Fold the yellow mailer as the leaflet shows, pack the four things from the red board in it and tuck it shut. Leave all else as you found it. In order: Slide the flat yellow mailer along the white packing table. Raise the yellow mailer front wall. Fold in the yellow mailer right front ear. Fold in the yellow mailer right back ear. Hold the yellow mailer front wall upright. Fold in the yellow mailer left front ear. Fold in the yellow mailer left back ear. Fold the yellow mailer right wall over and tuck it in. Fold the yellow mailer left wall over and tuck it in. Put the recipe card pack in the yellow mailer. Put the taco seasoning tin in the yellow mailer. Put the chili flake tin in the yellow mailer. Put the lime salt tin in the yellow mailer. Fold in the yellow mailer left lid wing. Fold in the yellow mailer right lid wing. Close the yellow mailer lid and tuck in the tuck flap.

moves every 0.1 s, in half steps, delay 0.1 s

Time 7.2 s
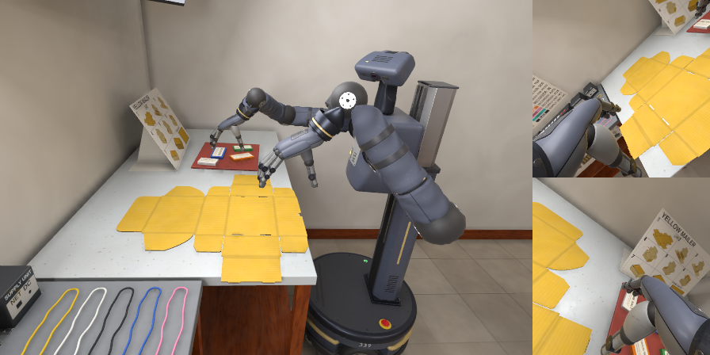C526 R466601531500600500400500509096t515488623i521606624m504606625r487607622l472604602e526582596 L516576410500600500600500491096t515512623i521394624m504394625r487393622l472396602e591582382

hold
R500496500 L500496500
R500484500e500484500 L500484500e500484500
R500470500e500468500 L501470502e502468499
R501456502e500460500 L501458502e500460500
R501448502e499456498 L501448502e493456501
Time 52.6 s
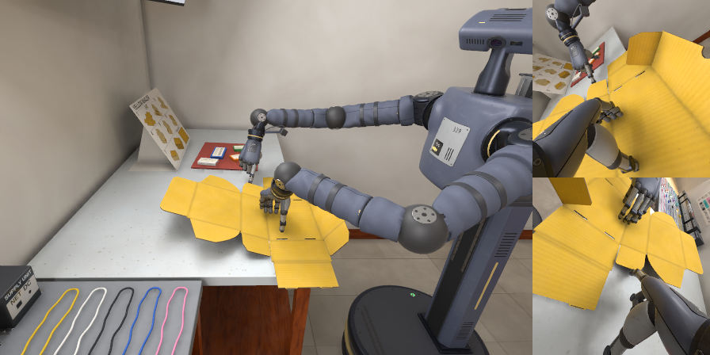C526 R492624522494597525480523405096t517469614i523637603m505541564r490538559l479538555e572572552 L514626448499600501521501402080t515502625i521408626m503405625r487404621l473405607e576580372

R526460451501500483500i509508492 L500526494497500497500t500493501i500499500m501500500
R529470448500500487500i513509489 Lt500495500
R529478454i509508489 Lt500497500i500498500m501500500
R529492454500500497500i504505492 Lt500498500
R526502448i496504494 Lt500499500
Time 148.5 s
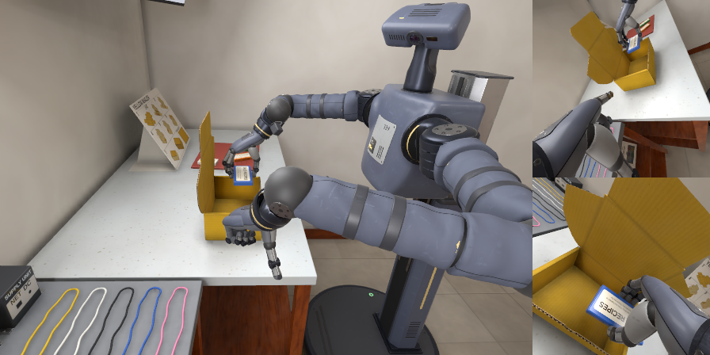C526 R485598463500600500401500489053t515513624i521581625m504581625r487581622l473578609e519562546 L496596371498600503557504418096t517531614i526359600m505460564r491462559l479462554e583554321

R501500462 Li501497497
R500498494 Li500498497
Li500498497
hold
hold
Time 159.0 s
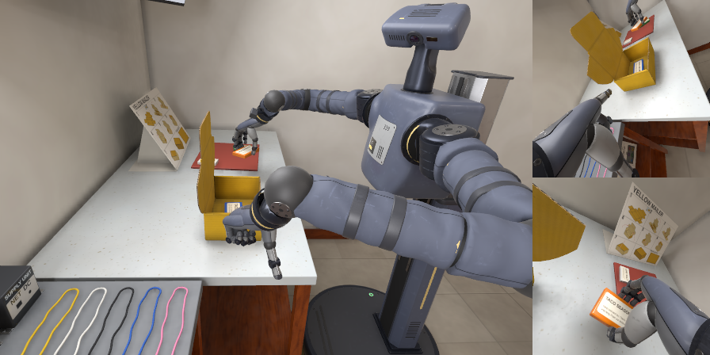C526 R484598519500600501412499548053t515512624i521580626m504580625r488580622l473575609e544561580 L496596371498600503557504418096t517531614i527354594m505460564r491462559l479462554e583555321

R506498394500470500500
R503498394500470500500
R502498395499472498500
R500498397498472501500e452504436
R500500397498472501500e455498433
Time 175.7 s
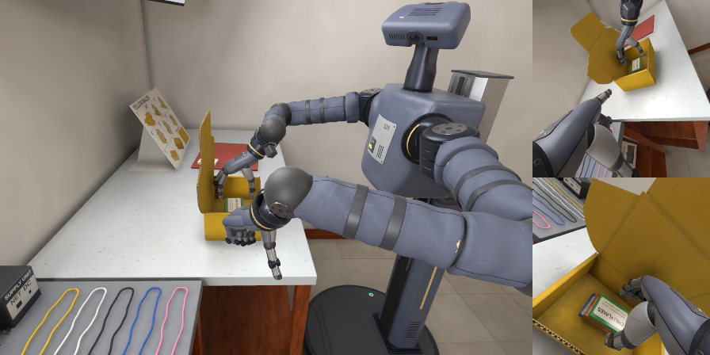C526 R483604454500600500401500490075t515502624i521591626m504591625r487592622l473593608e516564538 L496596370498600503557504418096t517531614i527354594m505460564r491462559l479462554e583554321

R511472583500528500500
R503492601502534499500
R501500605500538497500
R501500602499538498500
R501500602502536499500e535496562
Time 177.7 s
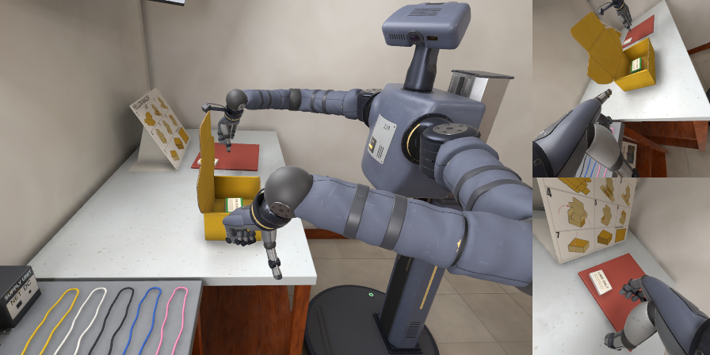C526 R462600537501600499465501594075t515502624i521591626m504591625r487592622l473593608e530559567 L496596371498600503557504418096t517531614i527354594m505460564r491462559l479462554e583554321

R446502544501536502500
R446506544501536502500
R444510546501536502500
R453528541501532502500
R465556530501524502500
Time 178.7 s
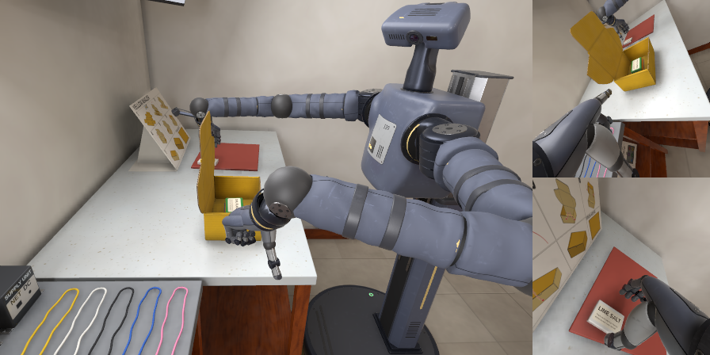C526 R441611554500600500512500599075t515502624i521591626m504591625r487592622l473593608e518561544 L496596371498600503557504418096t517531614i527354594m505460564r491462559l479462554e583554321

R497522497502502511500
R496542495503504519500e515522524
R497544497502504517500e510520518
R499536498501502510500
R499530498
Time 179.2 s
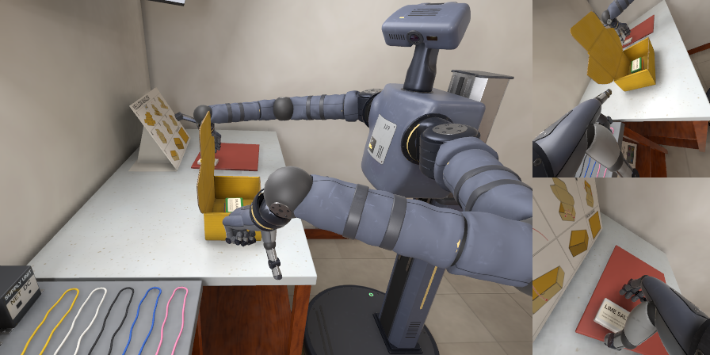C526 R440618553490599502514500599075t515502624i521591626m504591625r487592622l473593608e520565548 L496596371498600503557504418096t517531614i527354594m505460564r491462559l479462554e583554321

R500526500
R502516499
hold
R500500500
hold
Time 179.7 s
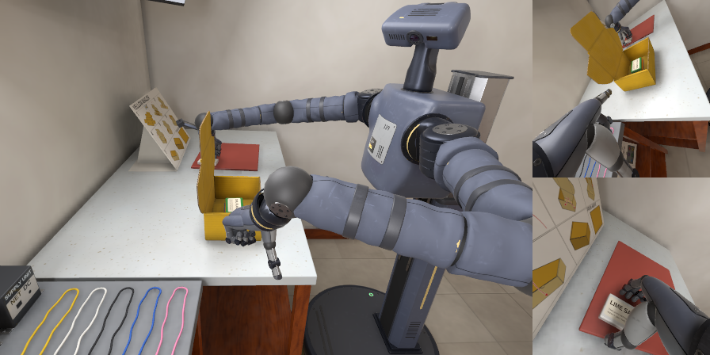C526 R440623553488599502514500599075t515502624i521591626m504591625r487592622l473593608e520568547 L496596371498600503557504418096t517531614i527354594m505460564r491462559l479462554e583554321

Rt500505500i500497500m500496500r500496500l500496501
Rt500513500i500490500m500488500r500488500l500489501
Ri500489500m500488500l500488501
Rt500512500i500490500m500488500r500488500l500488500
Rt500508500m500495500r500495500l500495500
Rt500502500i500495500m500495500r500495500l500496500
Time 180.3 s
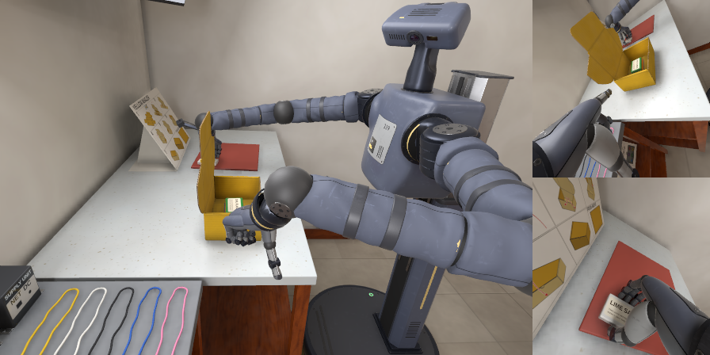C526 R440623553489599502514500599050t515515624i521580626m504579625r487579622l473580609e520568547 L496596371498600503557504418096t517531614i527354594m505460564r491462559l479462554e583554321

Ri500498500m500499500r500499500l500497500
Rt500509499i500495499m500497499r500498499
Rt501518497i500492499m500496499r500498499
Rt501521496i500491498m500495498
Rt501521496i500489498m500493498l500498500
Ri500488498m501492498l500497500
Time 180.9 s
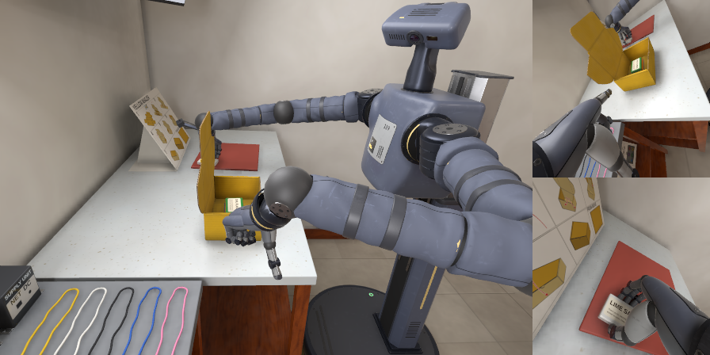C526 R440623553489599502514500599045t516516624i521577626m504577625r487576621l473575609e520568547 L496596371498600503557504418096t517531614i527354594m505460564r491462559l479462554e583554321

hold
hold
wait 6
R500494500
R500470500
R502444499
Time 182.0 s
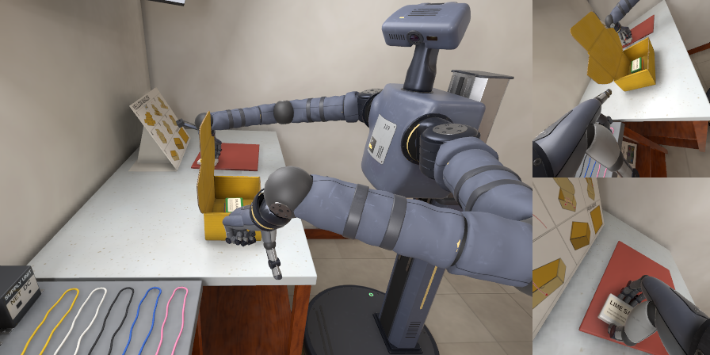C526 R440623553489599502514500599045t516516624i521576625m504576625r487576621l473572609e520568547 L496596371498600503557504418096t517531614i527354594m505460564r491462559l479462554e583554321

R506418498500498500500t499521496m500493499r501498500
R513408491500492500500
R530426477500480500500e519468547
R545454464502470499500
R554476459500466497500
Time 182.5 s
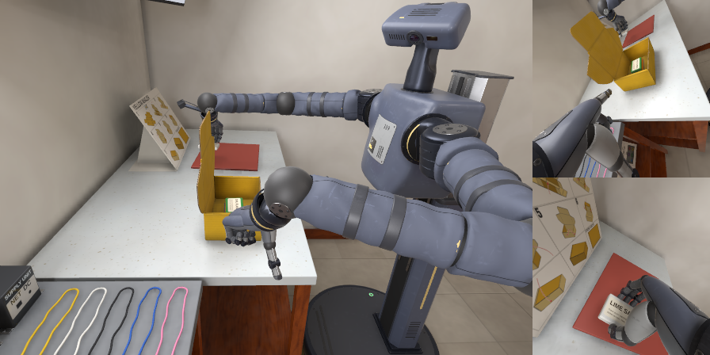C526 R443603550488599501506500600045t515517624i521576625m504577626r488577622l473572609e523559555 L496596370498600503557504418096t517531614i527354594m505460564r491462559l479462554e583554321

R556490457500464497500
R553496457500464497500
R553498457500464497500
R554498456500464497500
R554498456499464496500
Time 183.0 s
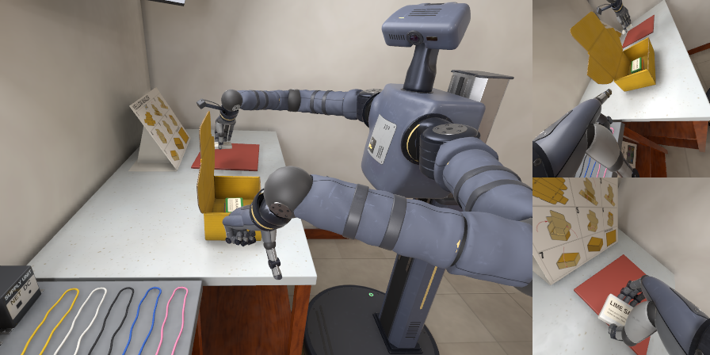C526 R460600537490599498470498595045t514517624i521576625m504577626r488577622l473572609e533560569 L496596371498600503557504418096t517531614i527354594m505460564r491462559l479462554e583554321

R553498457499464496500t501521496m500492498e524492527
R551496455500464497500
R550496454500464497500
R547496451499464498500
R544498446499464498500
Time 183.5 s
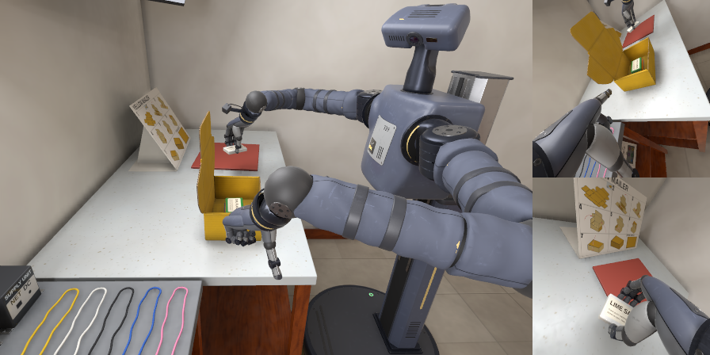C526 R473599526493600496441499581045t515516624i521576625m504576625r488577622l473572609e537559574 L496596371498600503557504418096t517531614i527354594m505460564r491462559l479462554e583555321

R540498442499464498500
R533498434499464498500
R526498430499464498500
R520498422499464498500e476498476
R515498413499464498500e468498467
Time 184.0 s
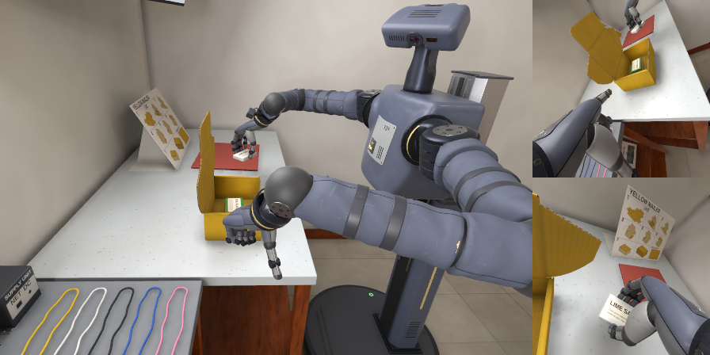C526 R483598509495600493417500556045t515516624i521576625m504576625r488577622l473572609e536560573 L496596371498600503557504418096t517531614i527354594m505460564r491462559l479462554e583555321

R507500407498464501500e463502458
R501500401497464500500t502521496r500497500e460502450
R499498398497464500500e459500443
R500500399497464500500
R500500399496464501500
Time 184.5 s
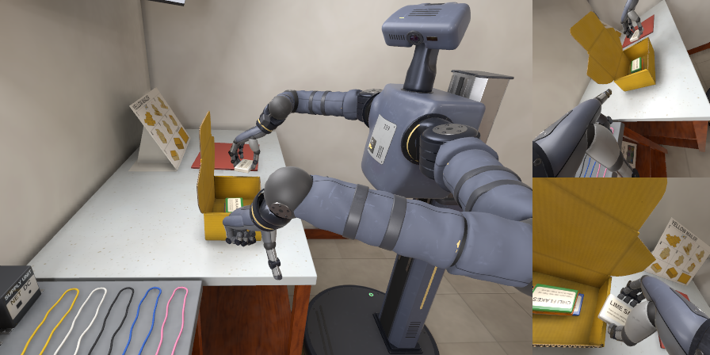C526 R485598482499600491403501524045t515516624i521576625m504576625r488576622l473572609e526560560 L496596371498600503557504418096t517531614i527354594m505460564r491462559l479462554e583554321

R500498399497464503500
R500498399497464503500
R500500405496466501500e476498442
R500500442497480500500
hold
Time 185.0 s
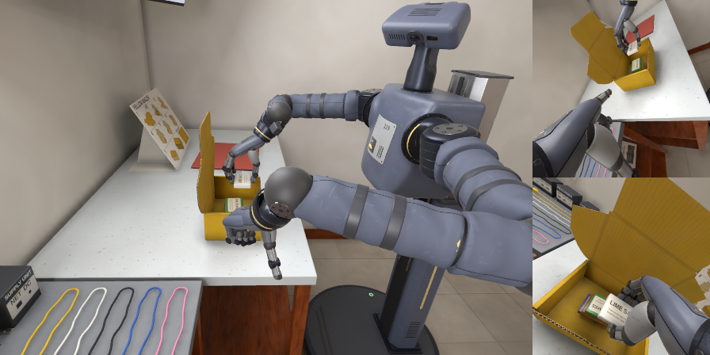C526 R485598454501599489401500490045t516516624i521576625m504576625r488576622l473572609e517561543 L496596370498600503557504418096t517531614i527354594m505460564r491462559l479462554e583554321

R500498503
hold
hold
hold
R489528499
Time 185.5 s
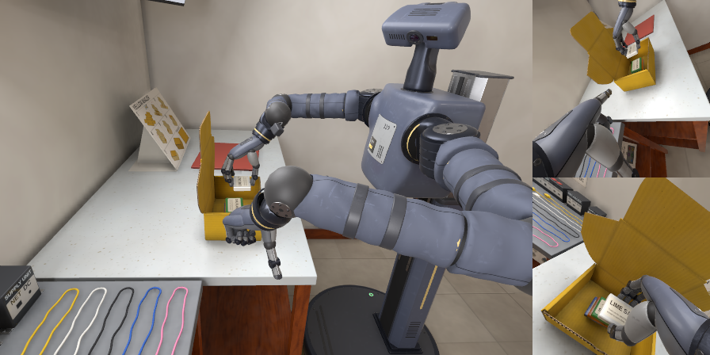C526 R485598452502599488401500487045t516516624i521576625m504576625r488576622l473572609e517561542 L496596371498600503557504418096t517531614i527354594m505460564r491462559l479462554e583554321

R477556501
R474564501
R476556500
R486544499
R497530500t499521496r500497499
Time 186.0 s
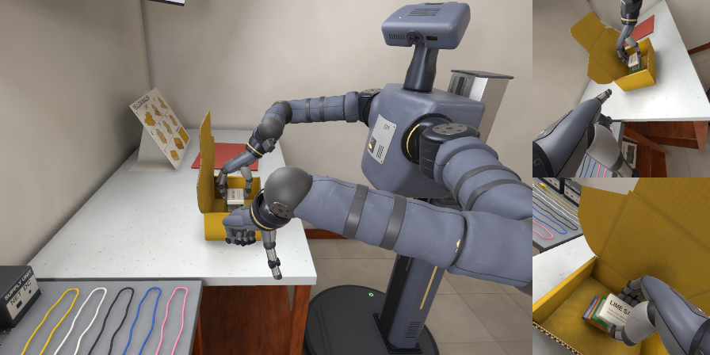C526 R480612452502599488401501487045t516516624i521576625m504576625r488576622l473572609e518569541 L496596371498600503557504418096t517531614i527354594m505460564r491462559l479462554e583554321

hold
R501504502
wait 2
Rt500516497i500492499m500494499r500498500
Rt500505500i500497500m500498500r500499500
Rt500499500i500501500m500501500r500501500l500501500
Rt500498500i500502500m500502500r500502500l500503500
Rt500497500i500503500m500504500r500504500l500504500
Rt500496500i500504500m500504500r500505500l500505500
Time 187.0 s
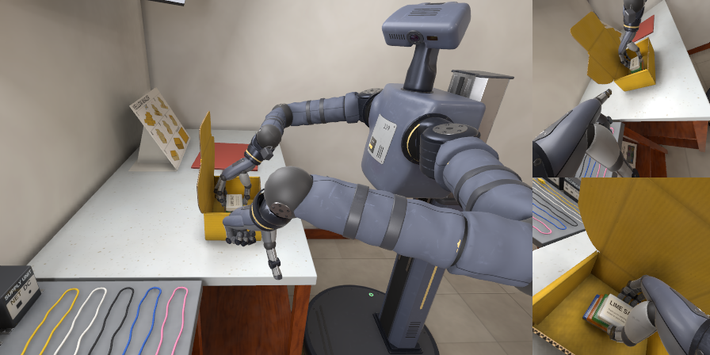C526 R480615452502599488401500488049t515514624i521578626m504578626r487577622l473573609e518570541 L496596371498600503557504418096t517531614i527354594m505460564r491462559l479462554e583554321

Rt500494500i500507500m500507500r500507500l500513500
hold
hold
Rt500499500l500502500
Rr500501500
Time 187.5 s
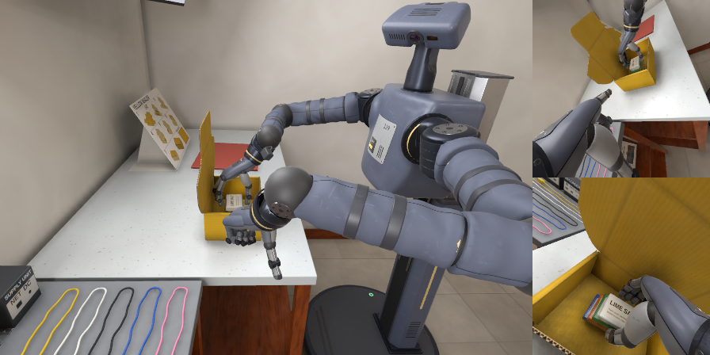C526 R480615452502599488401500488063t515508624i521585626m504585626r487585622l473588609e518570541 L496596371498600503557504418096t517531614i527354594m505460564r491462559l479462554e583554321

hold
R500496500
R501480502500500494500e495480497
R501464502502500487500t500501500
R503468503504502478500
R504482505505504469500
R502488506505504466500
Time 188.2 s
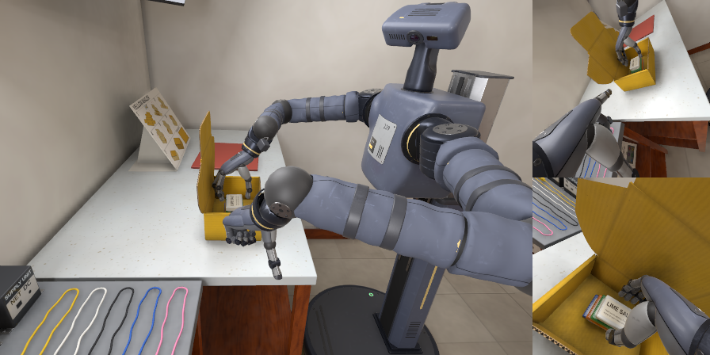C526 R480609453511599490401510489062t515508624i521585626m504585626r487586622l473588609e517565540 L497596371498600503557504418096t517531614i527354594m505460564r491462559l479462554e583554321

R502488506507504465500
R504488505507504465500
R505490503505504466500 L493502501500502500500
R504494505505504466500 L456508507503510503500
R502500506505504469500 L415516515507518505500
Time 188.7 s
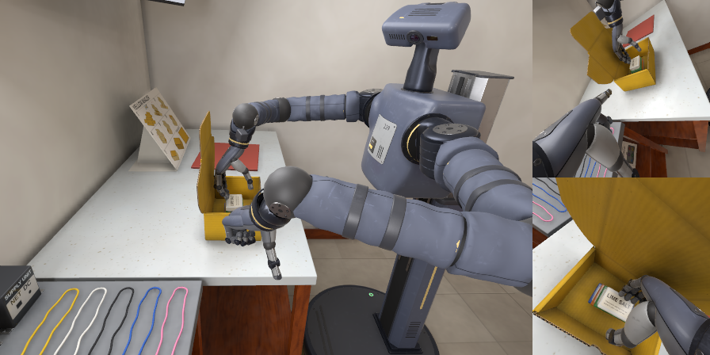C526 R483606454543590494410542494062t515508624i521585626m504585626r487586622l473588609e515563534 L496596371498600503557504418096t517531614i527354594m505460564r491462559l479462554e582554321

R501510504504502480500 L395522519508520503500
R500518503 L395522519508522503500
R501520502 L401518523507522505500e395516556
R503522500500500500500 L410516528505520506500
R503522500 L439510545504516505500
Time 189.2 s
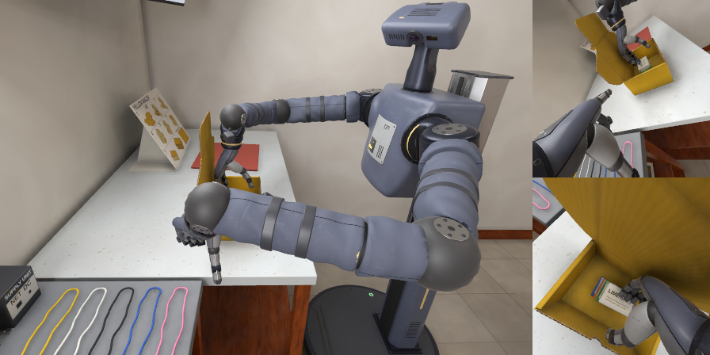C526 R483607455555583495417555497060t515508624i521583625m504583625r487586622l473588609e514563530 L470602376497599512539512409096t517531614i527354594m505460564r491462559l479462554e555561332

Ri500504500m501504500 L472508559501514502500
Ri500506501m501506501 L500502552498512501500
Ri500507501m501507501r500503500 L520500538498510501500
Ri500508500m500508501 L534502521500508500500
Ri501509500m500509501r500503500 L538502510i501497496
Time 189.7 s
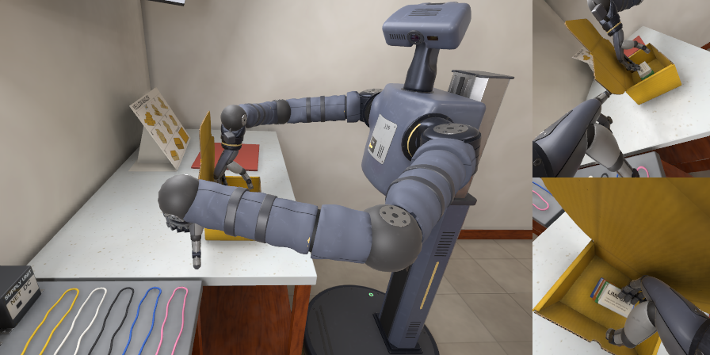C526 R483608455554584495416554496058t515509624i521581625m504581625r487584621l473588609e514564530 L464603389496599513526514405096t517531614i527354594m505460564r491462559l479462554e545563340

Ri501510500 L539502508
Ri501510500m500509501r500503501 L537502513i503498496
Ri501511500m500510501 L536502517500498500500i506498497
R504520502i501511500m500510501 L532500522500496500500i508498497e524490482
Ri501512500m500511501 L531498526500496500500
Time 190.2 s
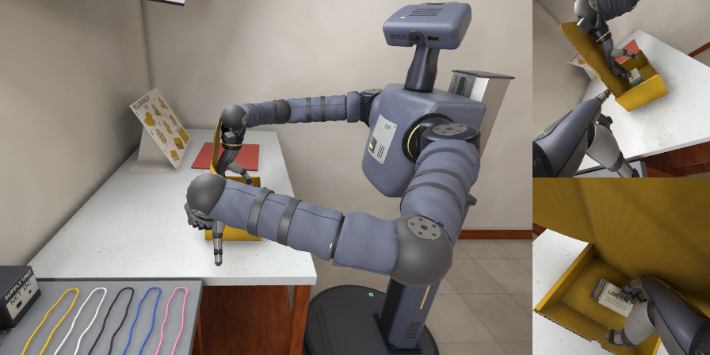C526 R483608455554584495416554497059t515509624i521582625m504583625r487585621l473588609e514564530 L474603392496599513527514405096t517531614i524353593m505460564r491462559l479462554e552564334

Rr501503500 L526496530503494500500i508498497
Ri501512500 L523496539502492499500i507498497
Ri501513500m500511502 L518494545500490500500i505498497
L509490550500486500500i501498497
Ri502513499r500502500 L497488555500484500500i496500500
